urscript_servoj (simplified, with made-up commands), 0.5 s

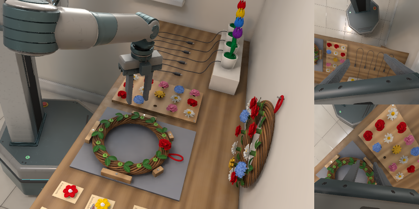R joints -30 110 24 131 -83 74 -63, 418 -423 83, 0 -1 -100, 93 36 0, 50. L joints 122 16 -85 107 -57 93 -87, 441 -10 313, 0 0 -100, 0 100 0, 128. Torso joints 585. Camera 346 -1194 728, 14 75 -65, 99 -8 12
right: servoj([-0.5188, 1.9180, 0.4119, 2.2809, -1.4403, 1.2844, -1.0919])
right: rq_move(156)
left: servoj([2.1209, 0.2820, -1.4920, 1.8644, -0.9972, 1.6293, -1.5204])
left: rq_move(0)
set_torso([0.585])

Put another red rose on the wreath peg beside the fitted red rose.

right: servoj([-0.6815, 2.0993, 0.4995, 2.5119, -1.5283, 1.0977, -0.5192])
left: servoj([2.1203, 0.2803, -1.4928, 1.8655, -0.9987, 1.6273, -1.5186])
